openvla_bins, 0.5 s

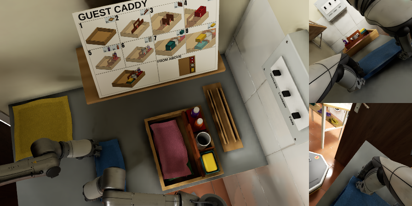R -219 367 1152, 9 31 95, -96 28 0, 0, tips 18 45 133, 25 62 136, 6 61 135, -11 58 131. L -261 217 1205, 15 30 94, -96 29 6, 1, tips 18 -46 132, 26 -64 136, 7 -63 136, -11 -60 131. Base. Camera 2083, 1 -34 -94

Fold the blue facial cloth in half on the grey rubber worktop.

124 127 122 128 128 128 67 126 115 129 129 137 129 128 135 128 128 136 128 124 127 122 128 128 128 62 127 138 129 128 121 129 128 122 128 128 123 128 128 128 128
